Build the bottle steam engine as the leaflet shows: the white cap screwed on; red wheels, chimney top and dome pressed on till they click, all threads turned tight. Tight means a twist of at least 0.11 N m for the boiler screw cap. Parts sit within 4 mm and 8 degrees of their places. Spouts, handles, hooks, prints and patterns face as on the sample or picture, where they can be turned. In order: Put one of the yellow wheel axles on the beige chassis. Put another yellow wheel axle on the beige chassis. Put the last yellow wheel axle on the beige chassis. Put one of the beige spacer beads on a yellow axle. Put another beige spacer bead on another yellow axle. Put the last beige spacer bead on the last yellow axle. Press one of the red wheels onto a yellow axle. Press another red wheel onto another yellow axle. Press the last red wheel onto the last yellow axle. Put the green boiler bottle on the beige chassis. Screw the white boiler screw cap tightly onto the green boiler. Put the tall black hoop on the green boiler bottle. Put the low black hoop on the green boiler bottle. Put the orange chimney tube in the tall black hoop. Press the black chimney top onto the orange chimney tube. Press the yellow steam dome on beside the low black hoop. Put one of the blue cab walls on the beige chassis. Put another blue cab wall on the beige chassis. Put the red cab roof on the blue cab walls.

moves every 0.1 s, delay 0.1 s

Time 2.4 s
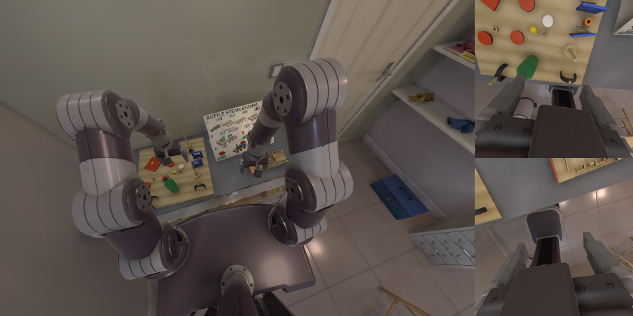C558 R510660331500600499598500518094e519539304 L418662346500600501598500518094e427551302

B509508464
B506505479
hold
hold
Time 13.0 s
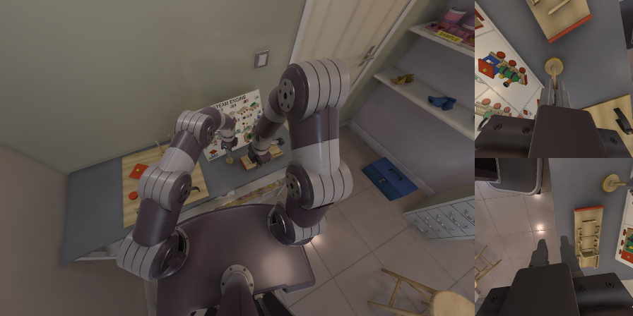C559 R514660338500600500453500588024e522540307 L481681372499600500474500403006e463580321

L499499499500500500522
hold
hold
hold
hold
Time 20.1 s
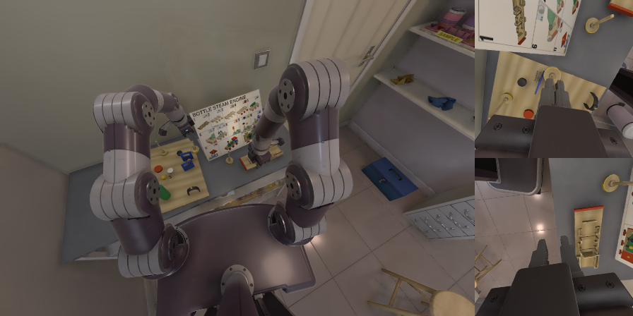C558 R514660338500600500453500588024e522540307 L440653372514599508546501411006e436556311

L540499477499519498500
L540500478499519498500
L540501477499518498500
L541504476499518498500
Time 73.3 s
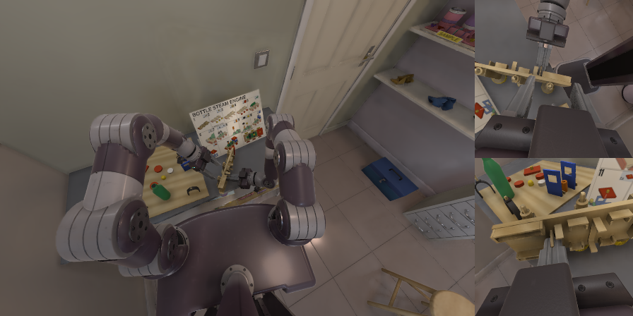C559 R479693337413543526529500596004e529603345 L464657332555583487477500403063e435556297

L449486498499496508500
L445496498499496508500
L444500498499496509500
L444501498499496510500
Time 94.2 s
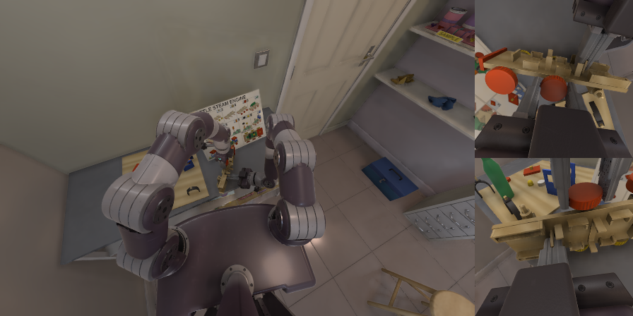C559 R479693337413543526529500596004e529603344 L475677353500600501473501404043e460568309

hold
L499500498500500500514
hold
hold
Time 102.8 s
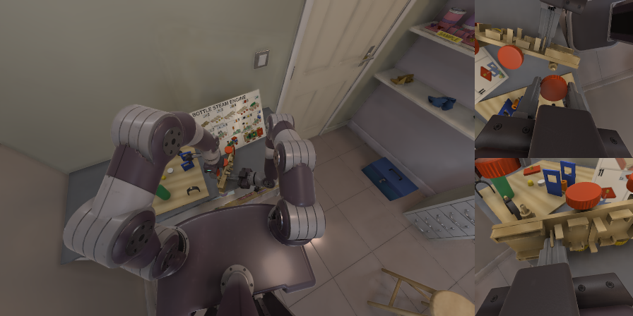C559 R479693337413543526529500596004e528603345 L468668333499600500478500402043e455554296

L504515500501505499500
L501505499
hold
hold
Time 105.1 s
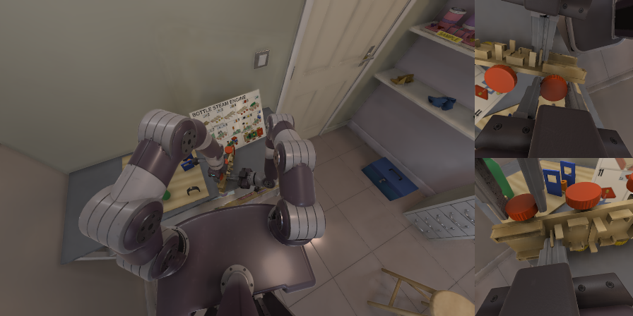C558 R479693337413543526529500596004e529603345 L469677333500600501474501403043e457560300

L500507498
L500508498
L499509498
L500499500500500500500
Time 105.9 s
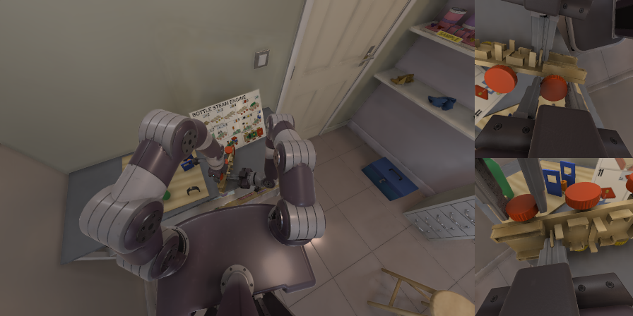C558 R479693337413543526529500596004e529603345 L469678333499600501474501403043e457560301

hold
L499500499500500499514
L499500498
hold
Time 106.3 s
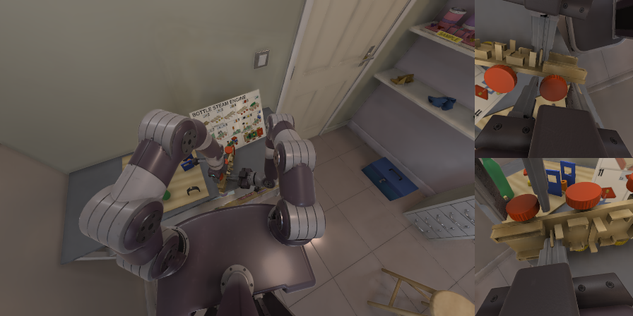C559 R479693337413543526529500596004e529603345 L469678333500600501474501403057e457560301

hold
hold
L500499499
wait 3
L499490499
L498478499
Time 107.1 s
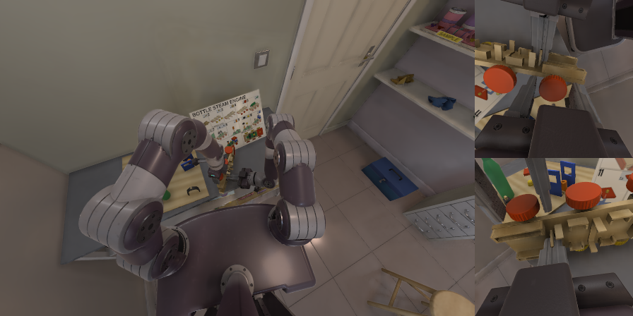C559 R479693337413543526529500596004e529603345 L469677333500600501474501403057e457560300

L486479495503494497500
L469488490508486494515
R499493498500498499500 L458495489512483497500
R499486498501496498500 L456498489513485503500
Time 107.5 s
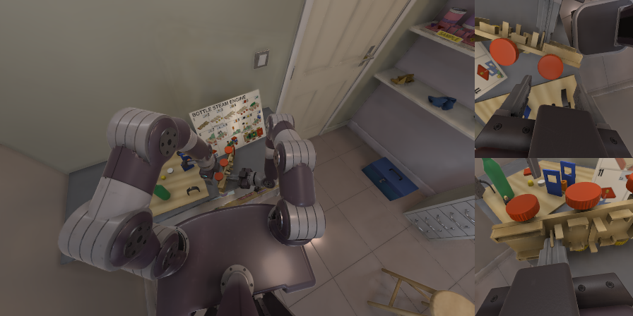C559 R479693337413543526528500596004e529603345 L460670331505599510487510401072e450553294

R500483498502494497500 L460499488512488507500
R501486497503489495500 L465499489509492512500
R501489497504486493500 L466499490507496516500e496513469
R501490497505485492500 L466498491506497518500e500503492
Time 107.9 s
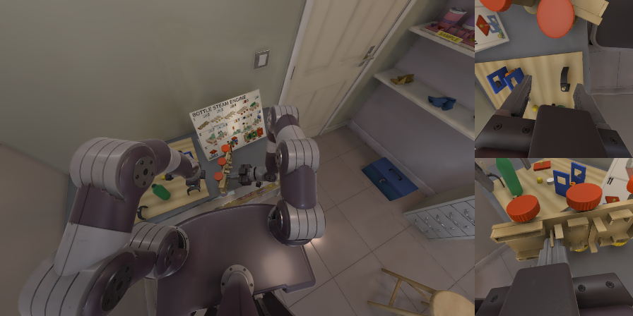C558 R479687337414548515515496599004e529593344 L443670326490596525500525403072e443555280

R501490499506482490500 L463498492503498522500
R502489500509477487500 L457497490499499529500
R503488501512474486500 L454496487495500532500
R503488502514474486500 L455496485491499533500
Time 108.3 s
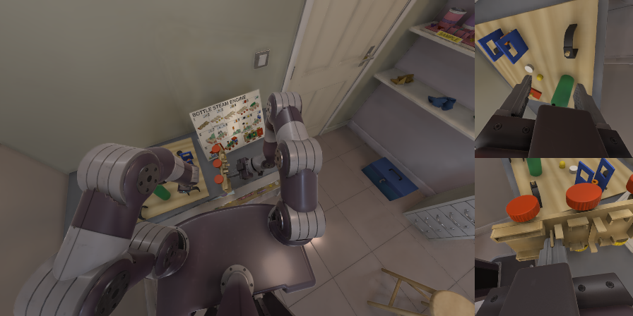C559 R479683336422563495483487598004e526579341 L426670322456586526493525403072e444557278

R503489505516474486500 L461503486488498531500
R503491509516475486500 L469514489485498528500
R503494512517476486500 L475518493488498520500
R503497514517476486500 L480517497495499509500
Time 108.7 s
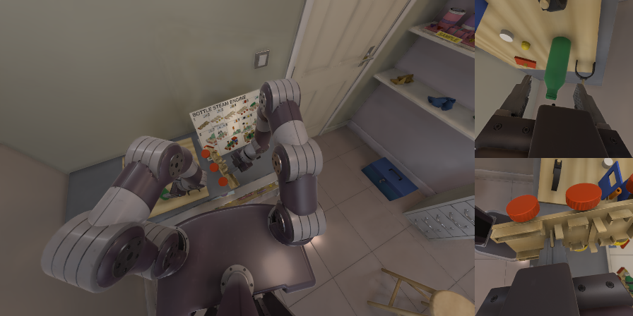C559 R481679340446583484439475575004e516563333 L409675317422562508490501400072e450573294

R502498515518476486500e490492492 L487512498499500502500e500509537
R502500516519477485500 L495505499
R502502518520478485500
R502505517520479485500
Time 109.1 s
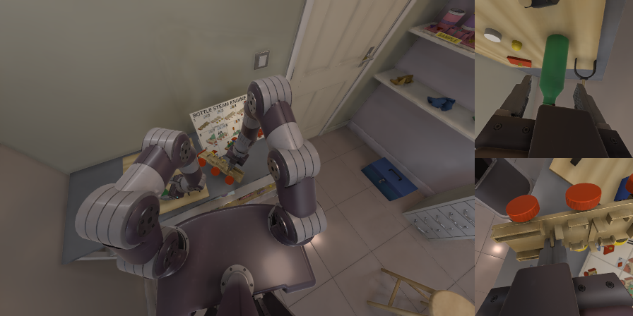C559 R483681346469595491414476545004e510560329 L405679317421561507490499400072e450576303

R502507514521479486500
R501509512522480487500
R500509509521482489500 L500499499
R500509505519484491500e490516481
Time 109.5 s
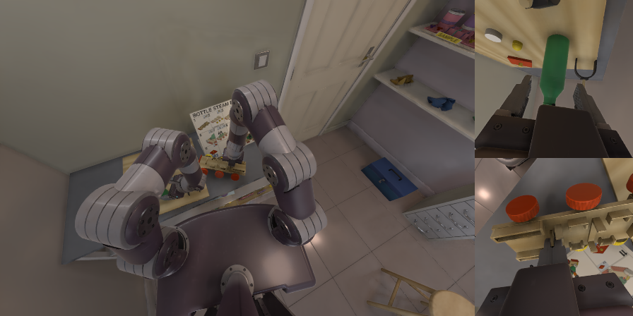C559 R484685352490598516401489510004e502561324 L406679317421561507490499400072e450576303

R500508502517485493500
R499509502515488496500 L500499499
R499510502512491498500
R499507500507494499500
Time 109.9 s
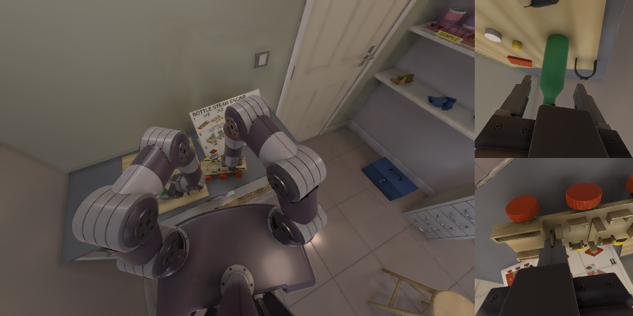C558 R484688354495592538401499488004e498566318 L405677317421561508490500400072e450574303

hold
hold
hold
hold
R501499499500500501500
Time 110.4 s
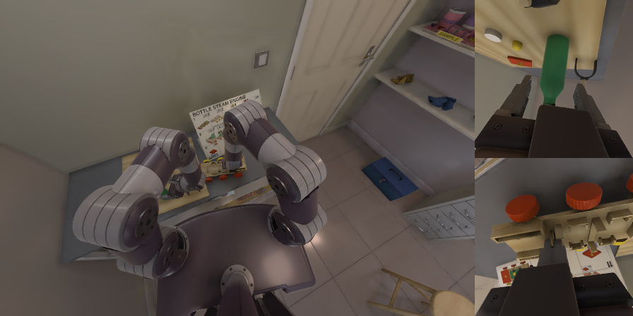C558 R484690354494591541401501484004e497569317 L405677317421561508490499400072e450574303

L501499499
R500498499
hold
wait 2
R500500499
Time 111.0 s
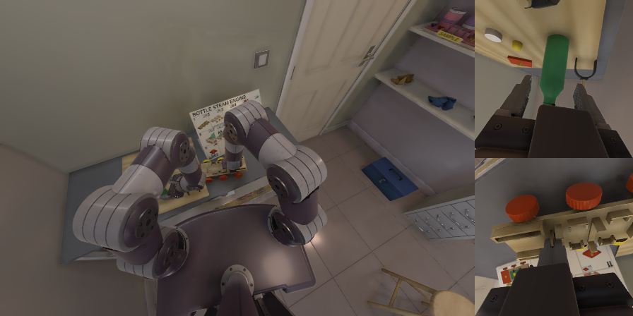C558 R484690354494591541401500484004e497569317 L405677317421561508490500400072e450574303

R500503499
R500504499501500501500
R500504499
R500504498
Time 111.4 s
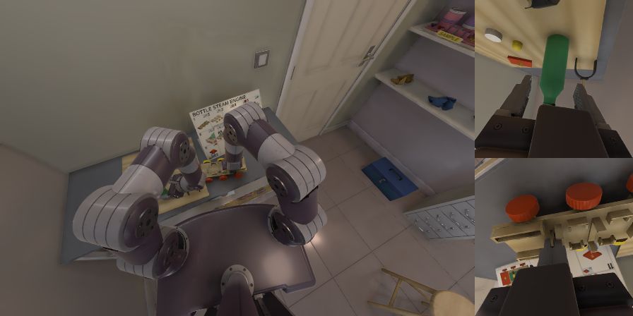C558 R484692354493591542401500485004e497571318 L405677317421561508490499400072e450574303

R500503499
R500503499500500501500
R500504499
R500504499
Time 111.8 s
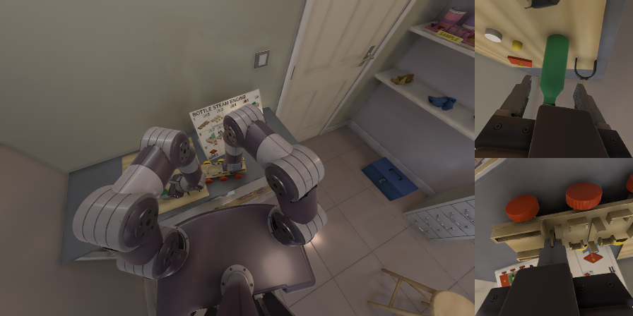C558 R484694354493591542401500485004e496573318 L405677317421561508490500400072e450574303

R500503499
R500498499
R501498499
hold
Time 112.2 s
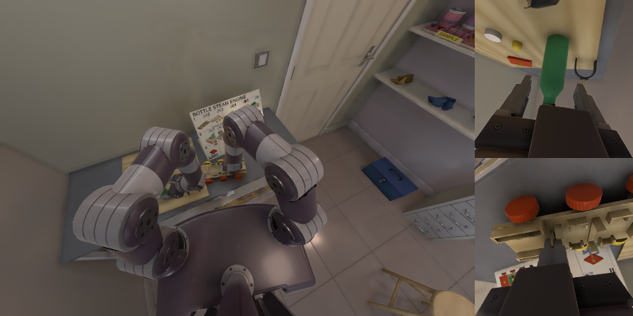C558 R484694354493591542401500485004e496574319 L405677317421561508490499400072e450574303

hold
hold
hold
hold
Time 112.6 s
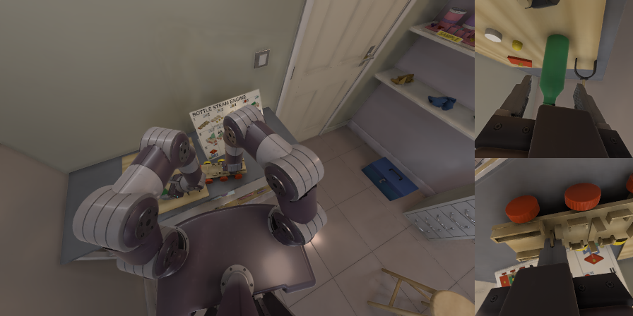C558 R484695354493591542401500485004e496573318 L405677317421561508490500400072e450574303

R500499499500500500518 L494505500
L487511501501500501500
L484513501
L484512501
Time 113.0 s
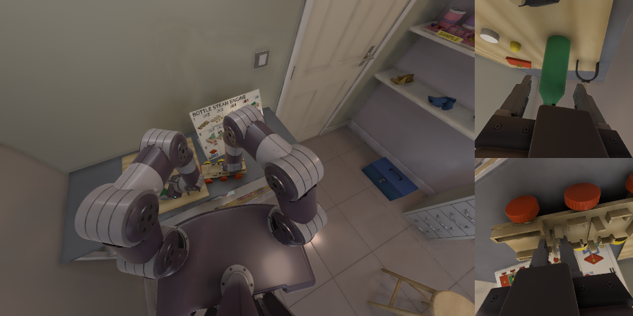C558 R484695354493591542401500485022e496573319 L401681318421560508490500400072e446579305

L485511500
R501498498 L488509500500500500494
R502489494 L493505499
R502480490
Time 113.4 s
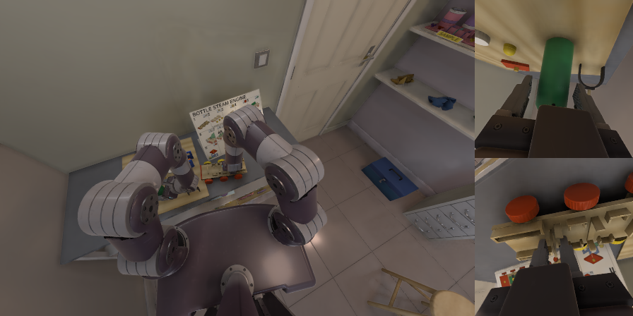C559 R484693353493591542401500485022e497572317 L395685318420560507491500400066e442583306

R502477488 L501499499500500500494
R502479489
R502487494 L501499499500500500494
hold
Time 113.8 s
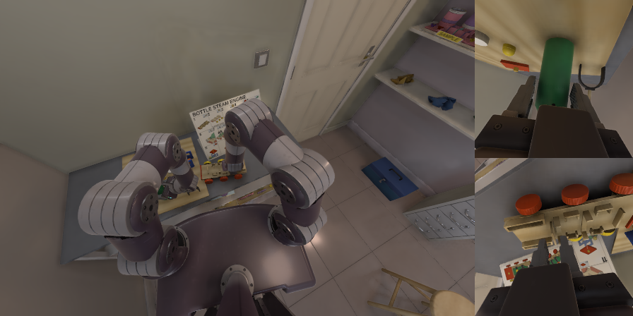C558 R485685350493590542401499485022e498565313 L395685318420560507491500400054e442583307

L500499500500500500494
hold
L501499499501500500494
hold
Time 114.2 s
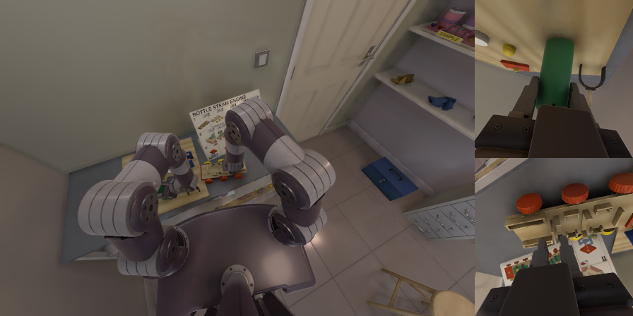C558 R485685350493591542401500485022e498564313 L395685318421560508491500400049e442583307

L500499499500500500494
hold
hold
hold
R501489499498503502500 L501487499501500499500
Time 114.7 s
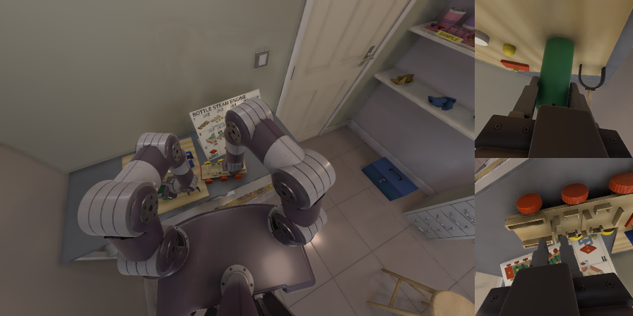C558 R485685350493591542401500485022e498564313 L395685318421560508491500400049e442583307

R501480498496508504500 L502475499502498497500
R504477498493516507500 L508466502508493489500
R507478500489524510540 L515461506513489480500
R510482502488527511540 L527466513515491474500
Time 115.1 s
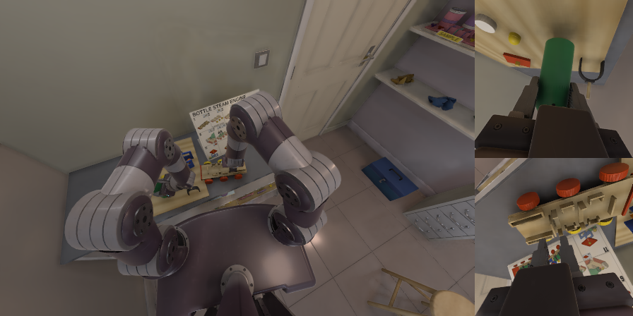C558 R486677349492593536400491503022e504555311 L398674319428569509497509400049e439564297

R512487504488528510540 L539475521514495472500
R513492505488527509519 L545487524510498472500
R514495506489525508500 L547496525507500472500
R513497507490524507500 L547500525505501472500
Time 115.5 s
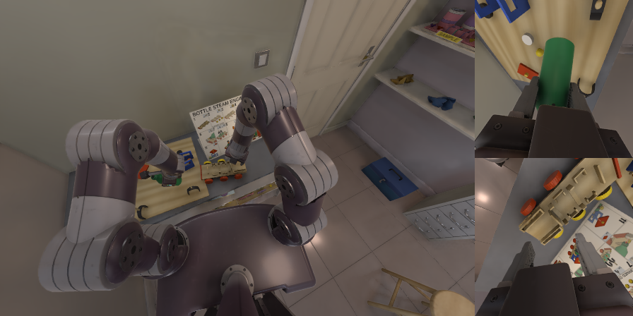C558 R489672352490597524411481541070e507550315 L412665327456588518510524403049e438552289

R512499506491523506500 L545500523504502473500
R511500505492521505500 L541500521503502476500
R509500504493516503500 L533499516502502482500
R507500503495512502500 L524499512501502486500
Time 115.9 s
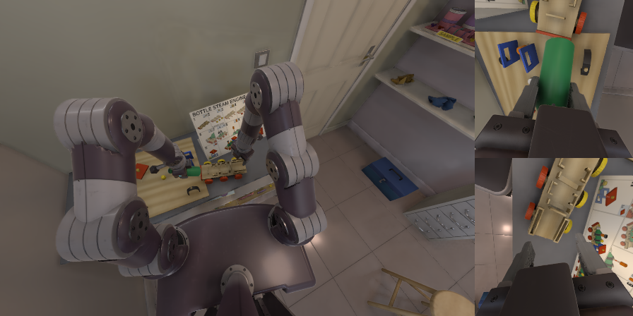C558 R495671354487598514433481572070e512549321 L431665336492597523517524404049e437546296

R506500502496510502500 L520500509501502488500
R505500502496510502500 L520501507500502489500
R506500502496510502500 L520500507500502489500
R508503503494514503500 L527501510499503485500
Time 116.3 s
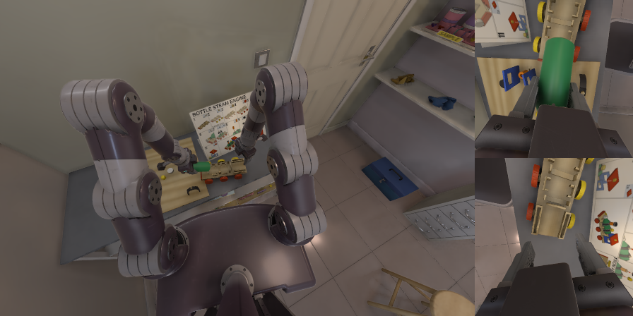C559 R498672355485599508448485584070e515550324 L442665341512596524518522404049e436545303

R510508504491521504500 L540503518499505479500
R511513504489523504500 L547509521497506475500
R508515503490520503500 L544521519494506475500
R503511501493513502500 L532529513493504479500
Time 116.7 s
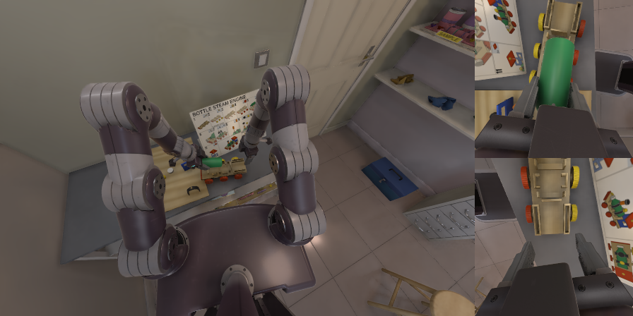C558 R501675357482598501473494596070e518554329 L456668348538590519517514402049e436552311

R500505499 L517529505494501484500
R499500497500501500500 L506521500496499490500
L502510498
hold
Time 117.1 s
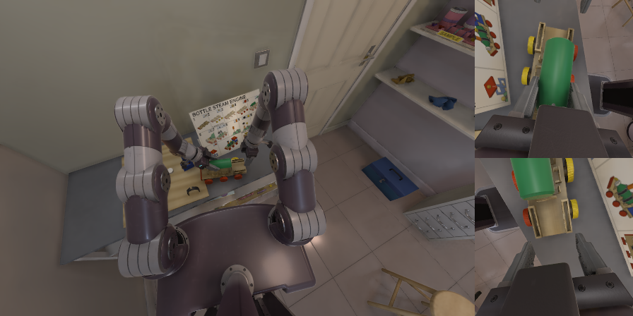C559 R502678356480598497485500599070e519557331 L466680350559580509515500401049e433569322

hold
R501500500
hold
hold
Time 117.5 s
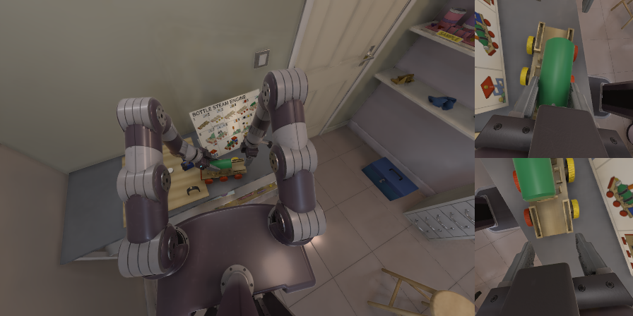C559 R502678357480598497484500599070e519557331 L466680351559580509515500401049e433569323

L499499500
hold
R500499499
hold
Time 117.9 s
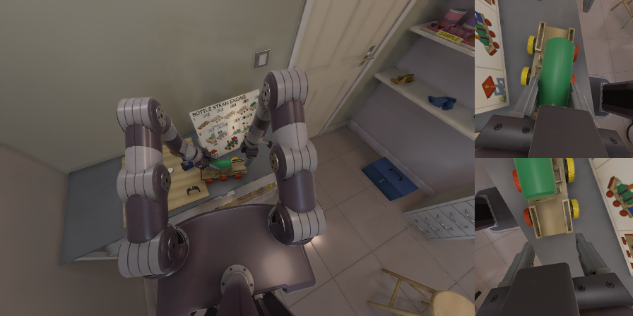C559 R502678357480598497484500599070e519557331 L466680351559580509515500401049e433569323

hold
L499500499
L498502500
L498504500
L498504500
L498504500
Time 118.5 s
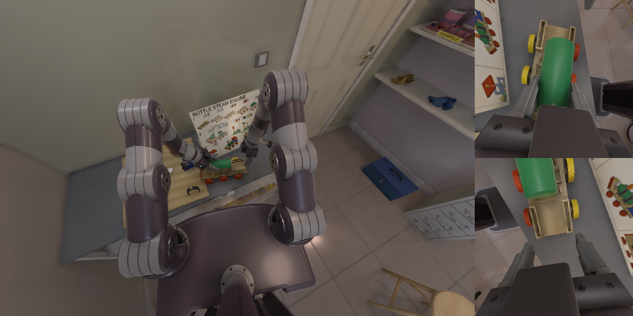C559 R502678357480598497484500599070e519557331 L465681351559580509515500401049e432571324

L498504500
L499504500
L499504499
L500505499
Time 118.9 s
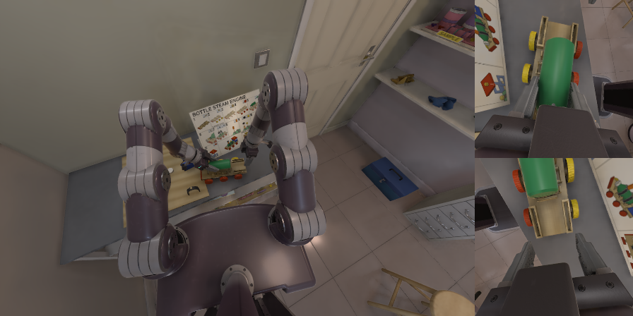C559 R502678357480598497484500599070e519557331 L464683352559580509515500401049e431573324

L500505499
L500504499
L500504499
L500505499
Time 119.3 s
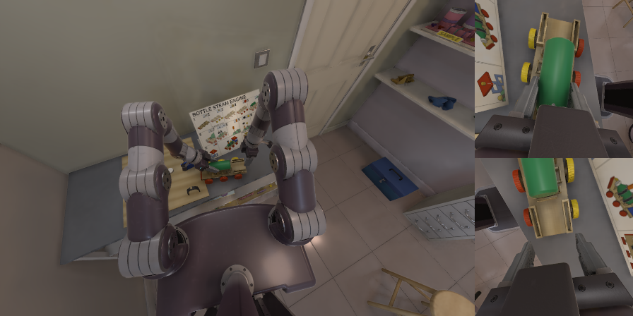C559 R502678357480598497484500599070e519557331 L464686352559580509515500401049e431575325

L500505499
L500504499
L500504499
L500504499
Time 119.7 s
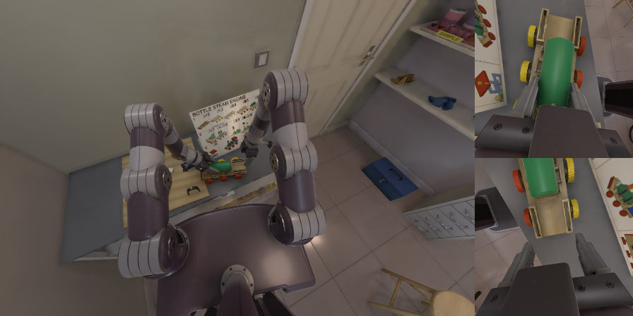C559 R502678357480598497484500599070e519557331 L464688352559580509515500401049e431576326

L500504499
L500504499
L500502498
L500499499
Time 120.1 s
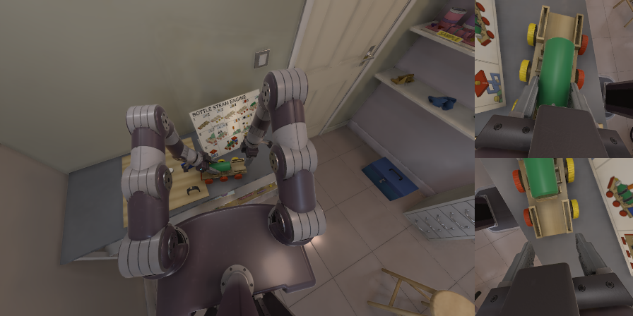C559 R502678357480598497484500599070e519557331 L464690352560580510515500401049e431578327

hold
hold
hold
hold
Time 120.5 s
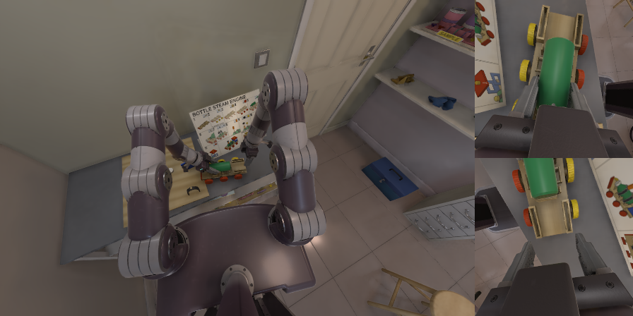C559 R502678357480598497484500599070e519557331 L464690352559580509515500401049e431578327

hold
L500499498500500500514
hold
hold
hold
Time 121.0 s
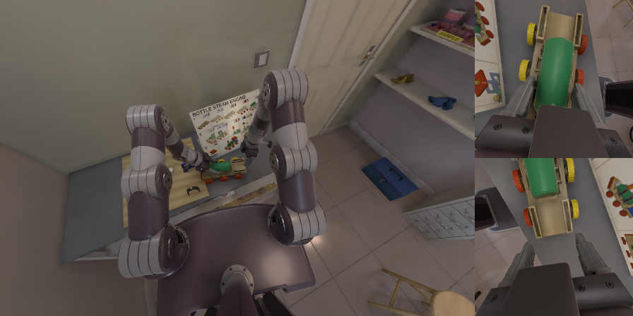C559 R502678357480598497484500599070e519557331 L464690352559580509515500401063e431578327

R496496498
R489491497500500501500
R478491494
R467495492501500501500
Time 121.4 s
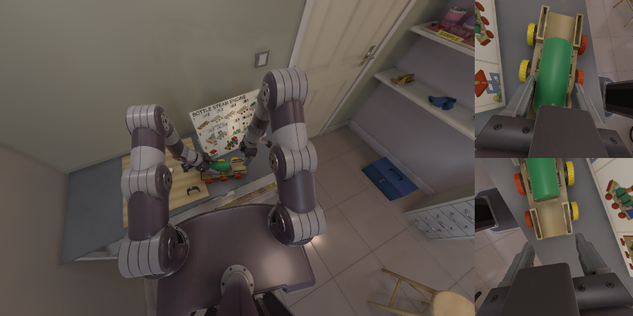C559 R500677356479598497484500599070e518556330 L464690352559580509515500401063e431578326

R460499491501499501500 L500493499
R458501491500499502500 L500481499
R466505492 L500470499
R479510494500501500500 L500464499
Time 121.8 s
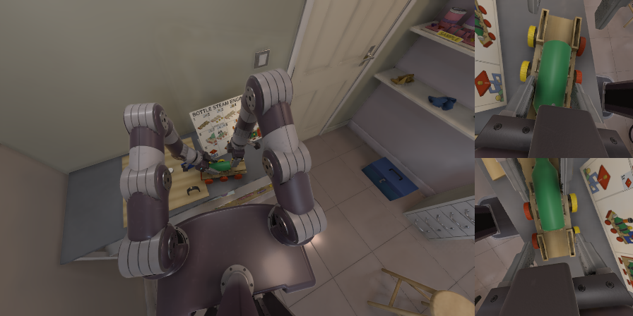C559 R484676353478598497484499599070e508556327 L464686352559580510516500401063e432574325

R490510497 L499471499
R497505499 L497488499
L489499501498494501500
R500499500 L477499503495482504500
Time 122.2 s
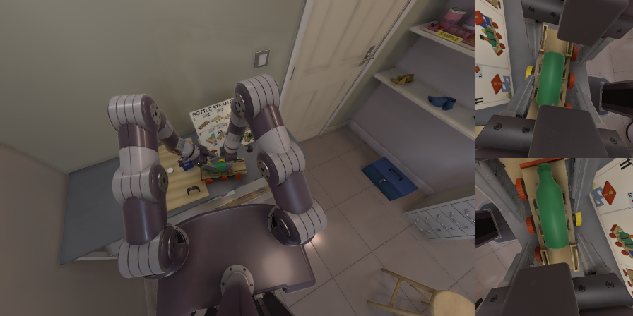C558 R478680352479598497484499599070e503559328 L463675352559580510516500401063e431565321

L470497502493473506500
R500499498500500500500 L468498501492469506500
L469500502492468506500
L470501503492467505500
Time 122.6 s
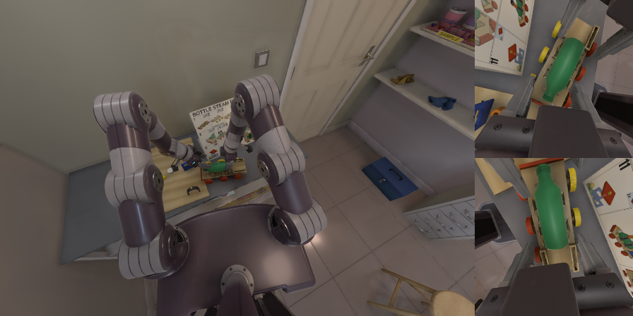C559 R478680352479598497484499599070e503559327 L451675353548585521550494413063e427561317

L471501502492467505494
L471501502493467504500
L471501501493466503494
L472500500494466503500
